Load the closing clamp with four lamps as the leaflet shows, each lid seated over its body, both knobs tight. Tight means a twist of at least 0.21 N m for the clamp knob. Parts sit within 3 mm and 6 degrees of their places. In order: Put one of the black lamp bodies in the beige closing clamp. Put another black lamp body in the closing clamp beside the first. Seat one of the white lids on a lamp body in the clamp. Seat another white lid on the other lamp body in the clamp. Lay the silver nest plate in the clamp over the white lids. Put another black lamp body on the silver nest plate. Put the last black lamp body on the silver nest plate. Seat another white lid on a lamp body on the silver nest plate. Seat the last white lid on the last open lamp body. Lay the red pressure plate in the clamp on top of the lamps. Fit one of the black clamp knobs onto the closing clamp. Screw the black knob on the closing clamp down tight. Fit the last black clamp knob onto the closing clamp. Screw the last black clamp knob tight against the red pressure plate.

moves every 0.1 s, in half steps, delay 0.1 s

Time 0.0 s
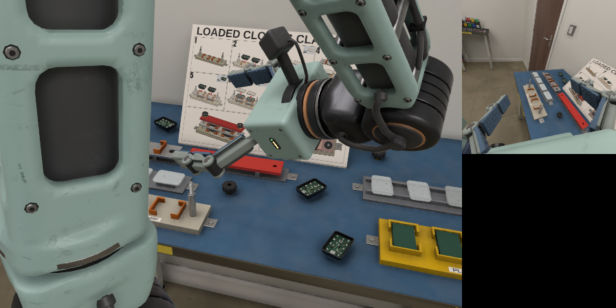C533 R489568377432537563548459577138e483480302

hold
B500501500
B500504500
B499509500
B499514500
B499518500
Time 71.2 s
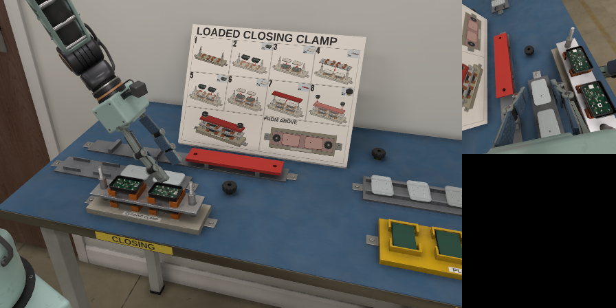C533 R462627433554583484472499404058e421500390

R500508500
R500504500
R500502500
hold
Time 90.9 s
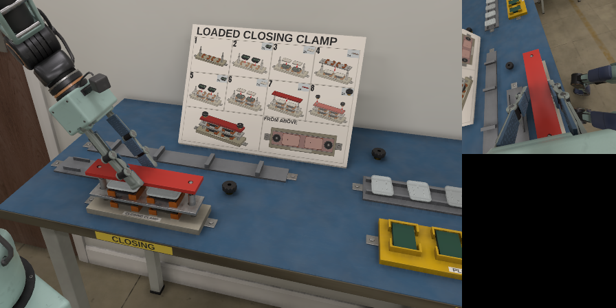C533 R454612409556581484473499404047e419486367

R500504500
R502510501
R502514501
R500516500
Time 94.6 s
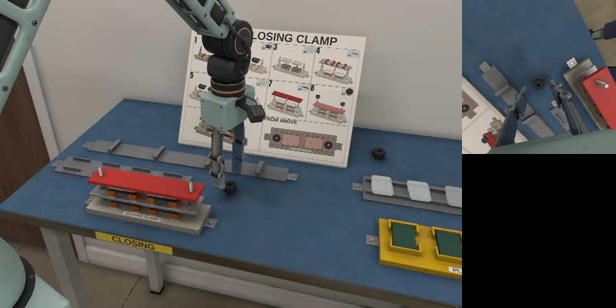C533 R496625425499600499441499420052e454497373

R499530502
R500526500
R500516500
R500508500
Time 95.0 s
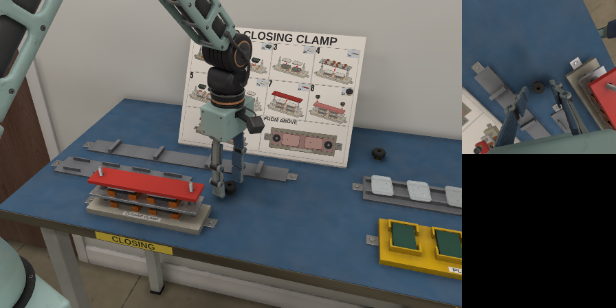C533 R495631425499600499441499420052e456500376

hold
hold
R500500500502500501468
hold
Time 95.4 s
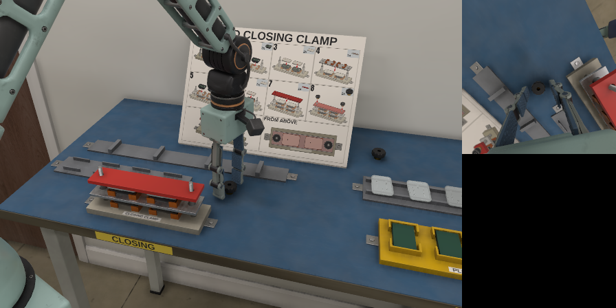C533 R495632425499600499441499420052e456500376

hold
hold
hold
hold
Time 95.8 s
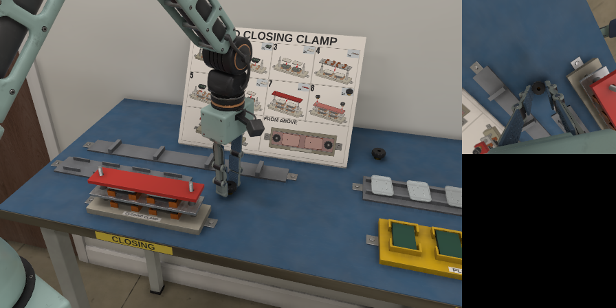C533 R495632425499600500441499420031e457500376

hold
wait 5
R500488500
R499474498500498500500
R494452492501484498500
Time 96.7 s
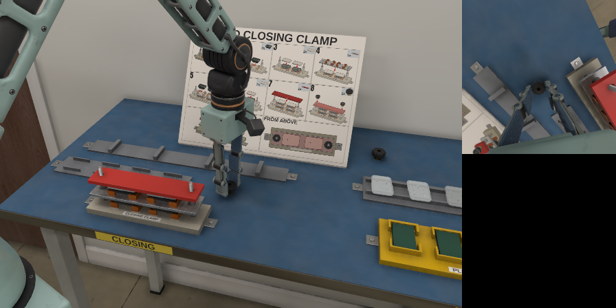C533 R495631425499600500441499420031e456500375

R490438485503466497500
R484434475507444498500
R478444467509428498500
R476454466509422498500
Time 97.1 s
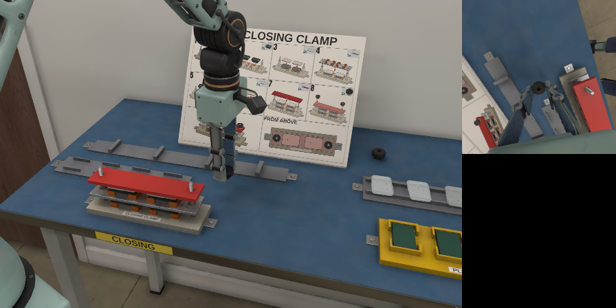C533 R493619422501600503463503407031e451492366

R476464466508420500500
R479470465510420503500
R480476467509424505500
R484484477505444504500
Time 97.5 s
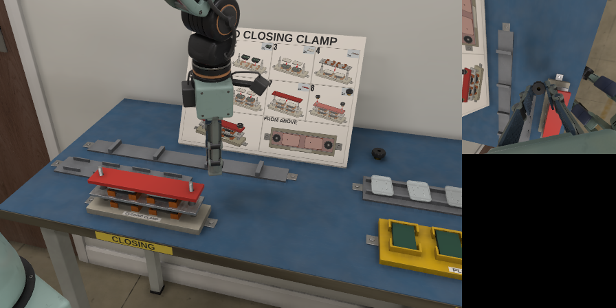C533 R488610414497599511522511403031e447486352

R491492487503466503500
R494494490503474503500
R495496488502476501500e506500485
R493496488501476502500e526504468
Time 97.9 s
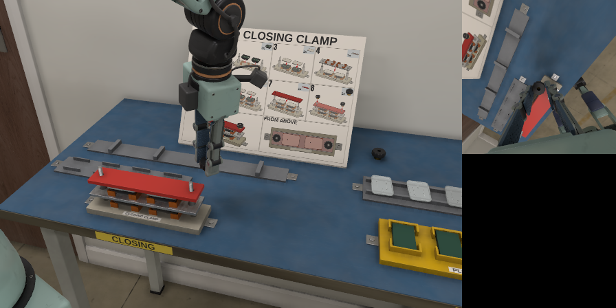C533 R485607411491599513552516416031e446485348

R493496488503474503500e545510450
R495494488503472503500e554516440
R491494487503468503500e565526433
R488496484505456505500e588546417
